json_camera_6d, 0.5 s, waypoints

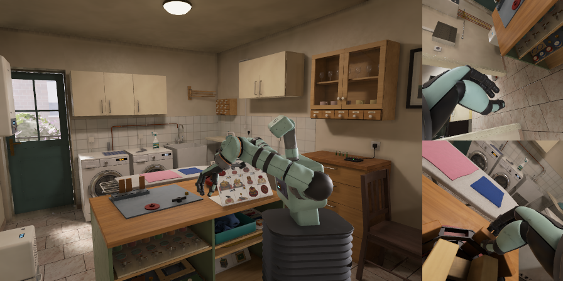R 46 196 2110, -12 99 9, -43 -13 89, 15, tips 13 26 105, 18 53 106, 3 53 106. L -18 191 922, -18 97 -18, 86 6 -51, 15, tips 13 -26 105, 17 -54 105, 4 -53 105. Base. Camera 1474, -1 -99 -12
{"right": {"position": [0.046, 0.196, 2.110], "rotation": [-0.895, -0.065, -0.441, -0.430, -0.131, 0.893], "gripper": 0.015, "thumb": [0.013, 0.026, 0.105], "index": [0.018, 0.053, 0.106], "middle": [0.003, 0.053, 0.106]}, "left": {"position": [-0.018, 0.191, 0.922], "rotation": [0.483, 0.250, 0.839, 0.857, 0.062, -0.511], "gripper": 0.015, "thumb": [0.013, -0.026, 0.105], "index": [0.017, -0.054, 0.105], "middle": [0.004, -0.053, 0.105]}, "base": [0.000, 0.000, 0.000]}

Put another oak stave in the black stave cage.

{"right": {"position": [0.046, 0.183, 2.109], "rotation": [-0.895, -0.065, -0.441, -0.430, -0.132, 0.893], "gripper": 0.016, "thumb": [0.013, 0.026, 0.105], "index": [0.018, 0.053, 0.106], "middle": [0.003, 0.053, 0.106]}, "left": {"position": [-0.018, 0.191, 0.922], "rotation": [0.482, 0.250, 0.840, 0.857, 0.063, -0.511], "gripper": 0.015, "thumb": [0.013, -0.025, 0.104], "index": [0.017, -0.054, 0.105], "middle": [0.004, -0.053, 0.105]}, "base": [0.000, 0.000, 0.000]}
